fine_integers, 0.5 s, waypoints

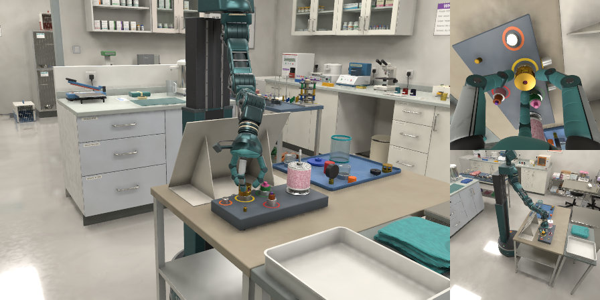R 574 -372 87, 0 0 -100, -57 82 0, 43, tips 0 -30 152, 26 15 152, -26 15 152. Base. Camera 1429 -1157 508, -75 61 -26, 63 78 1
57400,-37221,8739,9407,-29956,-30,4314,0,-3022,15168,2578,1488,15196,-2565,1481,15213,0,0,0

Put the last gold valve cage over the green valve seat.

57414,-37099,10409,9407,-29955,-32,5002,0,-3412,15219,2814,1630,15196,-2889,1653,15212,0,0,0
